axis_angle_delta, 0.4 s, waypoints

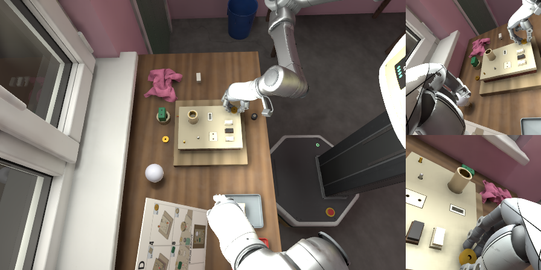R 481 -128 84, 0 0 -100, 94 -34 0, 18, tips 16 33 135, 26 68 136, 7 67 136, -11 43 71. L 531 268 288, 0 0 -100, -51 86 1, 73, tips 9 10 133, 16 -111 135, 7 -47 80, -11 -43 71. Base. Camera 578 290 871, 2 -37 -93, -100 0 -3

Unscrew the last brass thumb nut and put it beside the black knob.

right position: -0.1 0.0 0.0; gripper: 0.2; thumb: 0.1 1.0 -0.5; index: -0.1 -0.8 -0.3; middle: -0.1 -0.6 -0.3; ring: 0.0 0.0 -0.3
left position: 0.0 0.0 0.0; gripper: 7.3; thumb: 0.0 -0.1 0.0; index: 0.0 -0.2 0.0; middle: 0.0 0.0 0.0; ring: 0.0 0.0 0.0
base: 0.0 0.0 0.0
